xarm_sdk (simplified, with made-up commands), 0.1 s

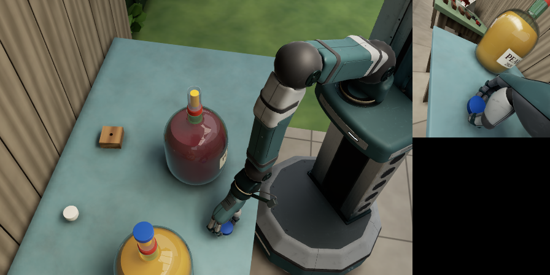R 529 82 15, -1 5 -100, 100 7 0, 37, tips 15 20 124, 24 72 126, 6 72 125. Base. Camera 822 515 1202, -27 -51 -81, -89 46 0
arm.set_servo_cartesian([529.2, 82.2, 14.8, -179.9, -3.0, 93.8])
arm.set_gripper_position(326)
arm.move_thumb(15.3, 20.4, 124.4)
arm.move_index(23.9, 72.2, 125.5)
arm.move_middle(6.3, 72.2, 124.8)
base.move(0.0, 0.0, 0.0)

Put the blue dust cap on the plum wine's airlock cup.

arm.set_gripper_position(193)
arm.move_thumb(16.4, 36.4, 121.3)
arm.move_index(22.8, 63.6, 123.4)
arm.move_middle(6.3, 64.3, 122.8)
